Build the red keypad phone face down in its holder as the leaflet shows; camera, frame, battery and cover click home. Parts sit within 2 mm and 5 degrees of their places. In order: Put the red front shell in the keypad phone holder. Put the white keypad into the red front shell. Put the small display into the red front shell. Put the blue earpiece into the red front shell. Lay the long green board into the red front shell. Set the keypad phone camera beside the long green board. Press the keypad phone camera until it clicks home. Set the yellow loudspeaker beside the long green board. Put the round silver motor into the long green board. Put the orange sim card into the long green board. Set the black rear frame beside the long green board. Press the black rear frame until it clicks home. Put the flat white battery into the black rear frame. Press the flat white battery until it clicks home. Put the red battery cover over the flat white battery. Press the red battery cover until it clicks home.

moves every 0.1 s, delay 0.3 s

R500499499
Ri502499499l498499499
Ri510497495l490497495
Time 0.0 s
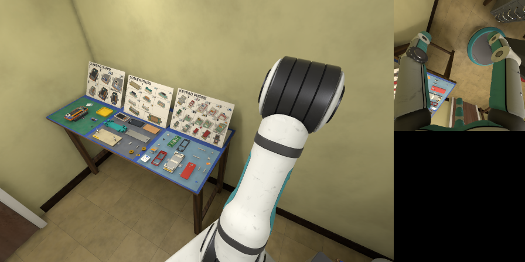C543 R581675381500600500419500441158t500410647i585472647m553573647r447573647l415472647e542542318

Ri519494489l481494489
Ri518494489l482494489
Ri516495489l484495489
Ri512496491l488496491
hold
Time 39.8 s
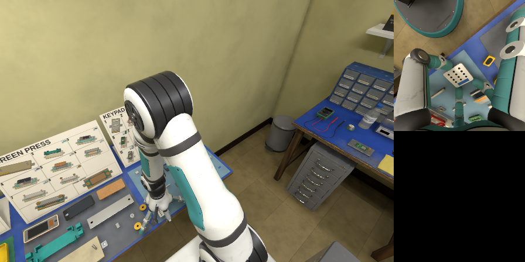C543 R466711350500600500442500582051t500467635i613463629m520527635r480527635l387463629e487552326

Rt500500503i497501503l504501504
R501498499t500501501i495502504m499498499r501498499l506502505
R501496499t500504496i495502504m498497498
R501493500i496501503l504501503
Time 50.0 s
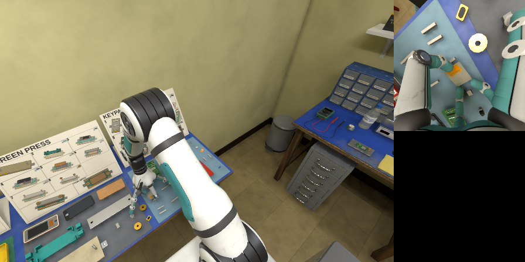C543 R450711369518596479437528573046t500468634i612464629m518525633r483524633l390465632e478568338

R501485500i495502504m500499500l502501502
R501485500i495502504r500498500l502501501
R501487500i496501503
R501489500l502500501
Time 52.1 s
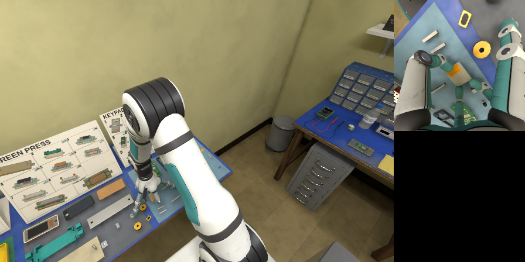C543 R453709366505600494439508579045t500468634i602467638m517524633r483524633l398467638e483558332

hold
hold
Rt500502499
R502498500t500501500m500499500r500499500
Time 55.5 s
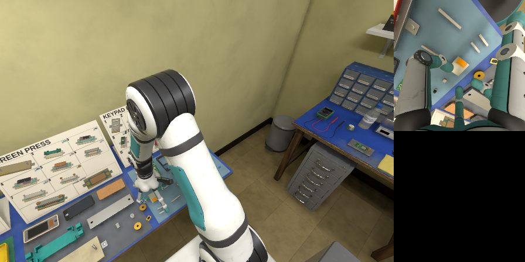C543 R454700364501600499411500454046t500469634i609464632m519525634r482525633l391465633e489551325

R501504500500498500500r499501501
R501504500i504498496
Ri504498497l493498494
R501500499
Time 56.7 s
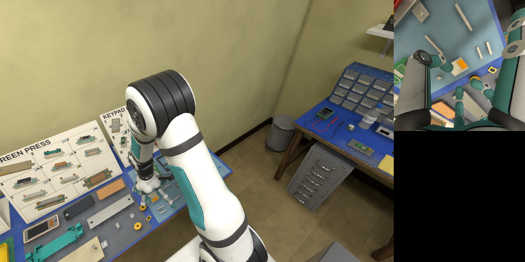C543 R454702364500600500423500437047t500468632i613464629m518525632r482525633l388464630e488551325

R501511500
R501507499
R501504499
hold
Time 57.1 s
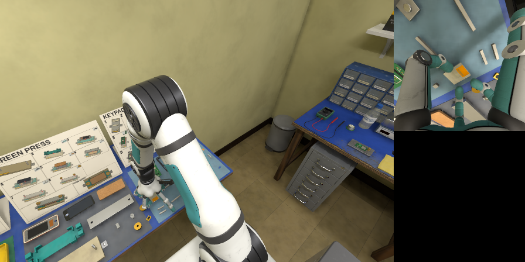C543 R454710364500600499422500437047t500468632i613464629m518525632r481525633l388464630e484556329

R502500500
hold
hold
hold
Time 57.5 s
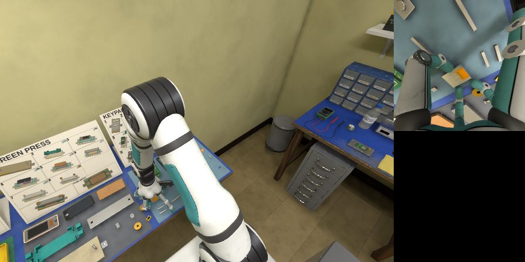C543 R454712364500600500422500437047t500468632i613464629m518525632r481525633l388464630e483557331

Rt500503500m498498500r502497500l499499499
Rt500504500m497496500r503496500
hold
Rm498496500r503496499
Rt500501500m497496500r503496500
Rt500503499i499500501m500499499r501499499l501500500
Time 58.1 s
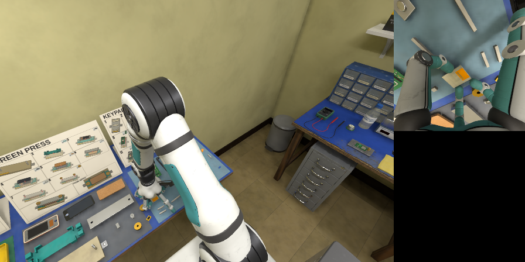C543 R454712364500600500422500437042t500471632i613464629m517523632r483523633l388463630e483557331

Rt500505498i495501504m499499499r500499499l503501503
Ri494502505l505502505
R501498500i494502505m499498499r500498499l506502505
R501496500i494502505r501497499l506502505
R501493500i494502504l504502503
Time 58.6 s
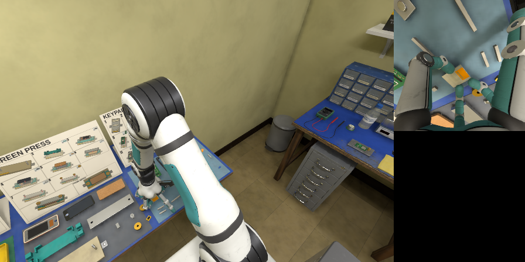C543 R454712364500600500422500437037t500472632i611464630m515521633r485521633l388463630e483557331

R501489499i494502504l505502504
R501487499i495502504l505502503
R501486500
R501487501i497501502m500497499l503501502
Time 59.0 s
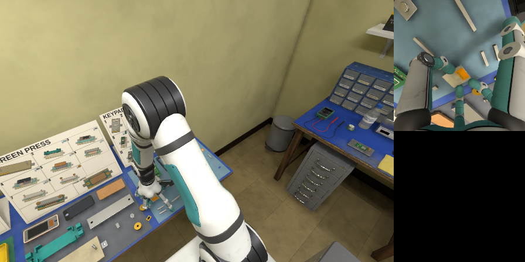C543 R454710364500600500422500437037t500473633i604466636m515522633r485521633l395466636e484556330

R501488500r500497499l503501502
R501492500
R501496500
hold
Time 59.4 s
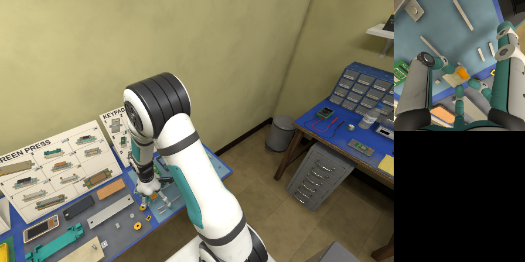C543 R454705364500600500422500437037t500473633i599468640m515522633r485521633l400468639e486553327

hold
R509497506
R518495515
R531494526501500500500
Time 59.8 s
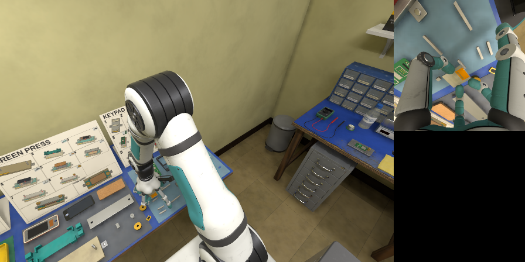C543 R454703364500600500422500437037t500473633i598468641m515522633r485521633l402468641e487552326

R542495535
R547496540501501499500
R547499541
R542502536
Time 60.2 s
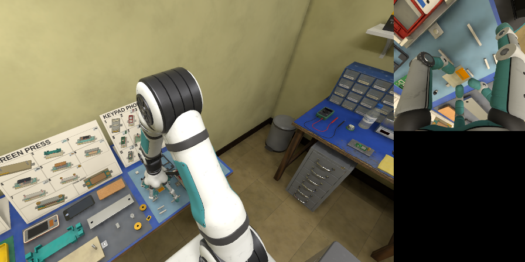C543 R463701372500600500422500437037t500473633i598468641m515522633r485521633l402468641e492551328

R535505529501500499500
R523506519
R513506511501500499500
R505507504
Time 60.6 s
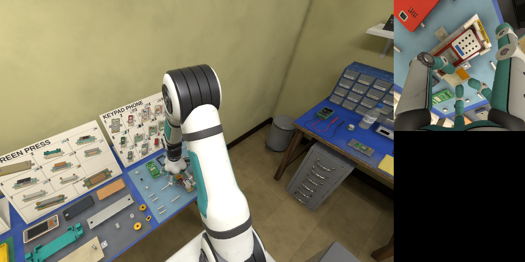C543 R482702388501600500422501438037t500473633i598468641m515522633r485521633l402468641e501553336

R502508501
R501507499
R500504500
R500502499
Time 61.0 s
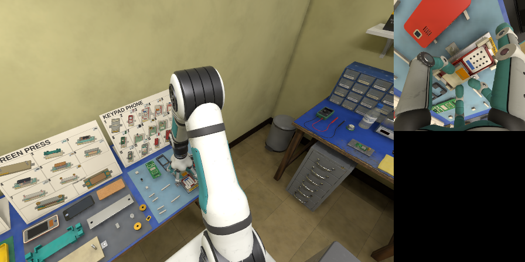C543 R487705393501600501422502438037t500473633i598468641m515522633r485521633l402468641e504556340

hold
hold
hold
R501499500m500496498r499497499
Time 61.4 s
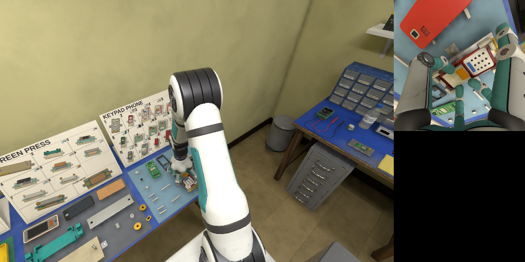C543 R487707393502600501422502438037t500473633i598468641m515522633r485521633l402468641e503557342

hold
hold
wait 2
R500500499
R500501498500500499500
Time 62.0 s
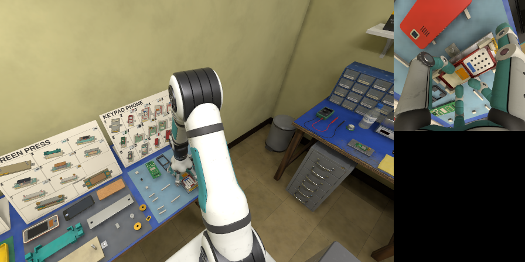C543 R487707393502600501422502438037t500472633i598468641m515521632r485521633l402468641e503557342

R500502498
hold
R501501500
R501501500
hold
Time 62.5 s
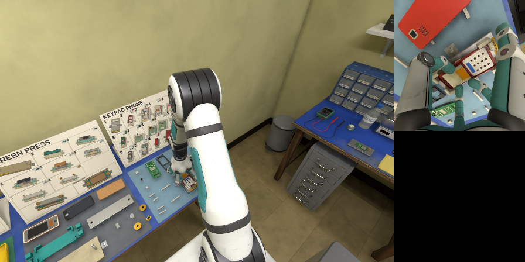C543 R487707392503600501422503438037t500472633i598468641m515521632r485521633l402468641e503557342

hold
R501500499t500502499m500499500r500499500
Rt500501500m500500501r500500501
Rt500499500m500501500r500501500
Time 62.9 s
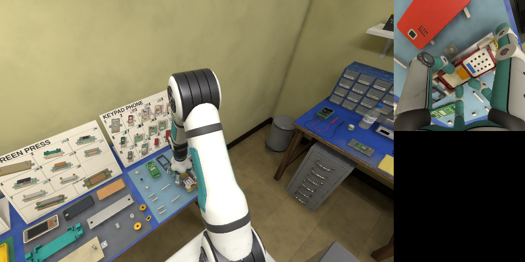C543 R487708393503600501422503438037t500472633i598468641m515521632r485521632l402468641e503558343

R501499499m501501500r499501500
R501497499t500498500m501502500r499502500
R501495500t500498500m502502500
R500491500i506498496m502503500r498503500l494498496
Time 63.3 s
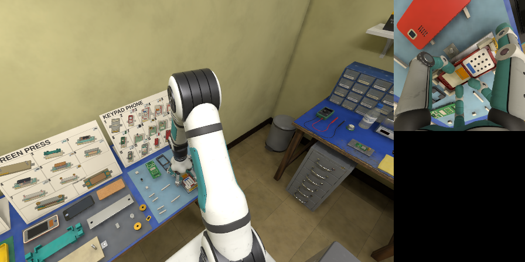C543 R487708393502600501422503438037t500472633i598468641m515521632r485521632l402468641e503558343

R500486499i510497493l490497493
R501483499i511496492l489496492
R501483500t500500499i509497493l491497493
R501487500i506498495l494498495
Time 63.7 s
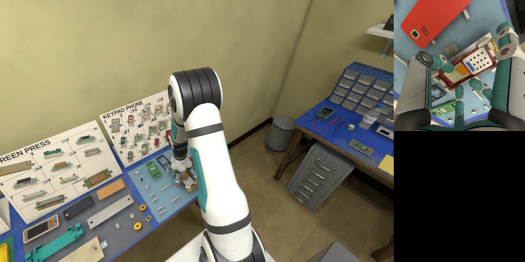C543 R487705392503600501422503438043t500470633i600468639m517524632r483523632l400468639e503557341

R500491500
Ri502499498l498499498
hold
hold
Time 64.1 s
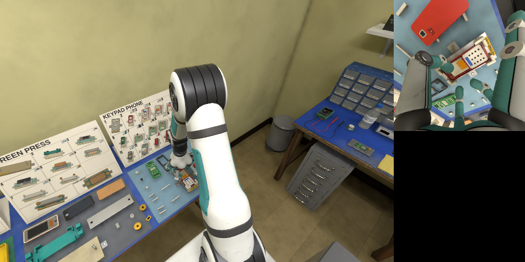C543 R487699393503600502422503438045t500470632i611464631m518525632r482525632l389464631e504553337

R501508501500500501500t500501500m498497500r502497500
R502516502499500502500t500505500m496494500r504494500
R502516503499500502500t500508500m495492500r506492500
R502512502t500510500m494491500r506491500
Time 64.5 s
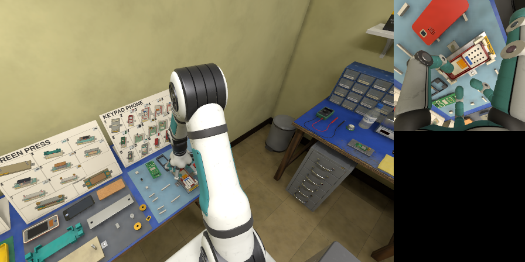C543 R486699393502600501422503438045t500470632i612463629m518525632r482525632l388463629e505552337

R501507500500500501500m497496500r503496500
Rm497496500r503496500
Rm499500500r500499500
Rt500501499i499501501m498498499r502498499l501500501
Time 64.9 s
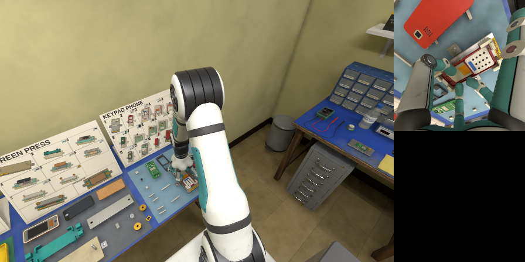C543 R487706394500600500422500438025t500479632i612463629m512516633r488516633l387463629e504557342

Rt500501500i501500500m499499500r501499500l500500499
R501502500m500499499r501499499
R501505499t500503498i497501502m498497498r502497498l501501501
R501506499t500499500i499500500m501500500r499500500l498500498
R500504500t500502499i500500499m499498499r501499499l497499498
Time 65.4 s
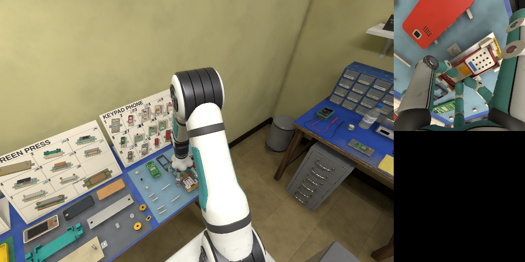C543 R487706394500600500422500438019t500482632i612464630m510514632r490514632l388463630e504557342

R500501500t500504498i500500499m498497498r502497498l501500500
R500501499t500505497i497501502m497496497r502496498l504501503
R499501499t500504498i496501503r502496498l506502505
R499500499t500497503i509497492m502503502r497504503l495499496
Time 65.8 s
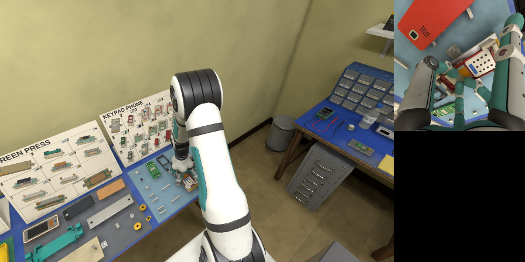C543 R487708394500600500422500438016t500483631i608465633m510513632r492512631l390464632e504558344

R500500499m502504503r496506504
R500500499r495507505
Rt500497503i504499496r495505505
R500499499t500497503r494505504
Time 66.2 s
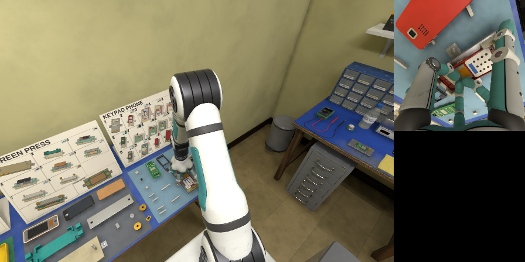C543 R486709394500600500422500438008t500487629i603466638m508510630r494509629l393465634e503559344

R500495499r494504504
R500490500t500497503
R501483500t500499500r499500500
R501478499t500501499r502498498
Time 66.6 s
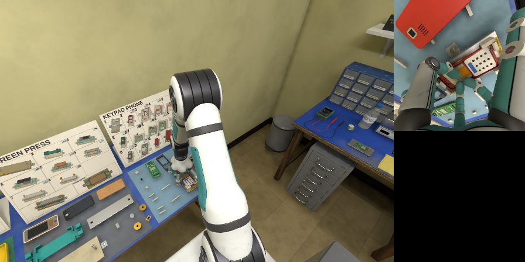C543 R486708393500600500422500438016t500485632i613463629m510513632r492514633l387464629e503558344

R501482499r503497498
R501489499
R501494499
hold
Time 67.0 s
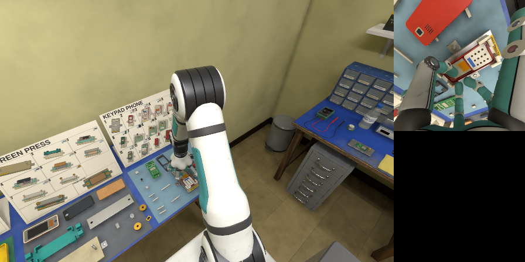C543 R486702393500600500422500438020t500483633i613463629m510513632r488516634l387464629e505554339

hold
R501499500
hold
hold
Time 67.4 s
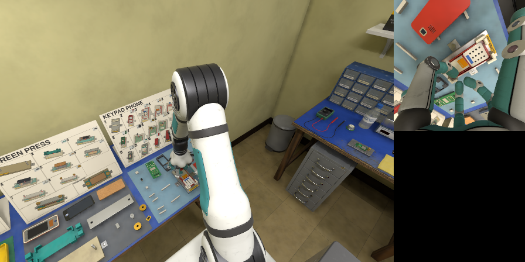C543 R486699393500600500422500438017t500483633i613463629m510513632r490513633l387464629e505553337

R503503499500497500500t500498500m501501501r499502500
R504507499500495500500t500495500m503504501r497504500
R505512499500495500500t500492500m505507500r495507500
R504514500500495500500t500490500m506509500r494509500
R503512500m505507500
R501509499
